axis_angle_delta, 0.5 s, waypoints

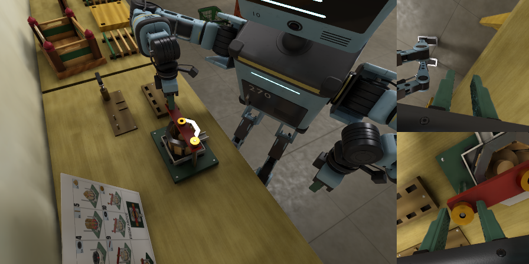R 365 -286 1003, 0 1 -100, 64 77 0, 40. L 341 257 982, 0 0 -100, 99 -11 0, 24. Base. Camera 774 129 1566, -50 -35 -79, -60 80 3

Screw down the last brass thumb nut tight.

right position: 0.0 0.0 0.0; rotation: 0.00 -0.01 1.00 59.8
left position: 0.0 0.0 0.0; rotation: 0.13 -0.20 0.97 0.5
base: 0.0 0.0 0.0
